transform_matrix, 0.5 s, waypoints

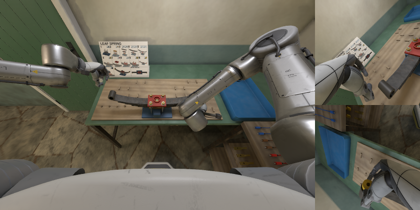R 519 -277 190, 94 -34 7, -1 -24 -97, 16, tips 16 29 122, 18 72 123, 7 49 68, -11 47 60. L 574 301 278, 0 0 -100, -94 34 0, 11, tips 16 -31 122, 18 -71 123, 7 -47 80, -11 -43 71. Base. Head 0 55. Camera 128 2 692, 57 0 -82, 0 -100 0
right matrix: -0.343 -0.012 0.939 0.519 -0.910 -0.245 -0.336 -0.277 0.234 -0.969 0.073 0.190; gripper: 0.016; thumb: 0.016 0.029 0.122; index: 0.018 0.072 0.123; middle: 0.007 0.049 0.068; ring: -0.011 0.047 0.060
left matrix: -0.341 -0.940 0.003 0.574 -0.940 0.341 0.001 0.301 -0.003 -0.003 -1.000 0.278; gripper: 0.011; thumb: 0.016 -0.031 0.122; index: 0.018 -0.071 0.123; middle: 0.007 -0.047 0.080; ring: -0.011 -0.043 0.071
base: 0.000 0.000 0.000
head: -0.001 0.959

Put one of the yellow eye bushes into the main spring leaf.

right matrix: -0.338 -0.026 0.941 0.527 -0.912 -0.240 -0.334 -0.278 0.234 -0.970 0.057 0.190; gripper: 0.000; thumb: 0.015 0.046 0.117; index: 0.021 0.055 0.116; ring: -0.011 0.046 0.061
left matrix: -0.341 -0.940 0.004 0.574 -0.940 0.341 0.002 0.300 -0.003 -0.003 -1.000 0.278; gripper: 0.013; index: 0.018 -0.070 0.124; middle: 0.007 -0.047 0.079
head: -0.006 0.958
